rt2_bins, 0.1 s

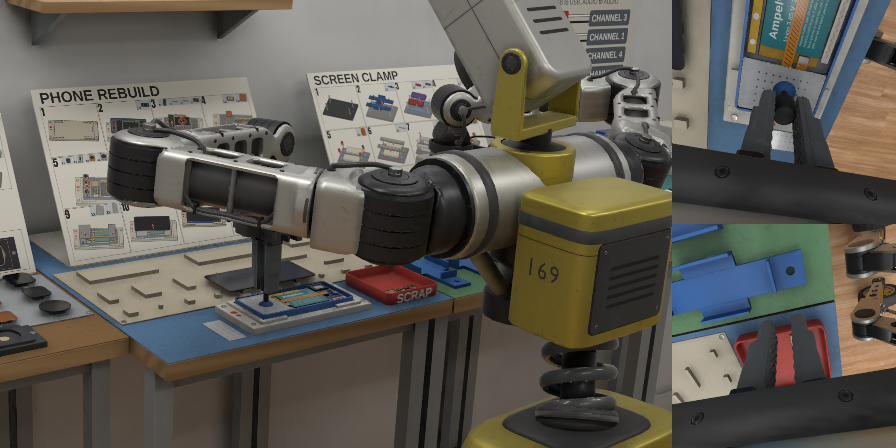R 374 -207 84, 0 0 -100, -100 5 0, 14. L 403 122 53, -4 0 -100, -100 4 4, 16. Base. Camera -825 1048 602, 73 -62 -28, -64 -77 6

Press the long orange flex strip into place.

0 128 128 128 128 128 128 223 129 128 127 130 140 128 255 128 128 128
